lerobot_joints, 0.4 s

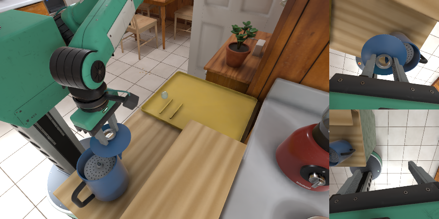R joints 139 70 -108 109 -65 112 -139, 449 -412 1204, 0 0 -100, 0 -100 0, 110. L joints 122 8 -106 99 -60 75 -97, 479 -74 1070, 1 0 -100, 0 -100 0, 38. Torso joints 595. Base. Camera 731 -258 1459, -28 61 -74, 92 40 -2
{"right_j1.pos": 139.3, "right_j2.pos": 69.9, "right_j3.pos": -107.6, "right_j4.pos": 108.5, "right_j5.pos": -64.5, "right_j6.pos": 111.9, "right_j7.pos": -139.0, "right_grip.pos": 100, "left_j1.pos": 122.4, "left_j2.pos": 7.7, "left_j3.pos": -106.4, "left_j4.pos": 99.1, "left_j5.pos": -59.6, "left_j6.pos": 75.1, "left_j7.pos": -97.3, "left_grip.pos": 34, "t1.pos": 594.9, "forward.pos": 0.0, "left.pos": 0.0, "turn_left.pos": 0.0}

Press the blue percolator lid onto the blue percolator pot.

{"right_j1.pos": 139.3, "right_j2.pos": 69.9, "right_j3.pos": -107.6, "right_j4.pos": 108.6, "right_j5.pos": -64.5, "right_j6.pos": 111.8, "right_j7.pos": -138.9, "right_grip.pos": 100, "left_j1.pos": 122.1, "left_j2.pos": 4.2, "left_j3.pos": -105.7, "left_j4.pos": 97.3, "left_j5.pos": -59.3, "left_j6.pos": 74.5, "left_j7.pos": -95.5, "left_grip.pos": 0, "t1.pos": 596.0, "forward.pos": 0.0, "left.pos": 0.0, "turn_left.pos": 0.0}
